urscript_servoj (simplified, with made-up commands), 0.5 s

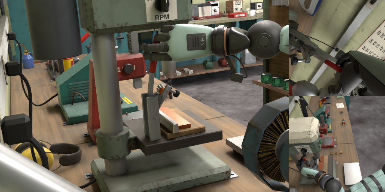R joints -23 49 43 63 -2 -89, 731 -2 1225, 24 -97 -4, 97 24 4, 56, tips 15 11 125, 24 82 125, 5 82 125, -11 40 66, -27 38 59. Torso joints 443. Base. Camera 1039 843 1361, -28 -92 -26, -95 31 -8
servoj([-0.4075, 0.8583, 0.7517, 1.0939, -0.0303, -1.5523])
rq_move(107)
set_thumb([0.015, 0.011, 0.125])
set_index([0.024, 0.082, 0.125])
set_middle([0.005, 0.082, 0.125])
set_ring([-0.011, 0.040, 0.066])
set_little([-0.027, 0.038, 0.059])
set_torso([0.443])
set_base([0.000, 0.000, 0.0000])

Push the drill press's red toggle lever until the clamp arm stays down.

servoj([-0.4603, 0.5986, 1.1998, 1.1520, -0.0892, -1.6529])
rq_move(106)
set_thumb([0.015, 0.012, 0.124])
set_index([0.023, 0.082, 0.125])
set_ring([-0.012, 0.040, 0.066])
set_base([0.000, 0.000, 0.0001])
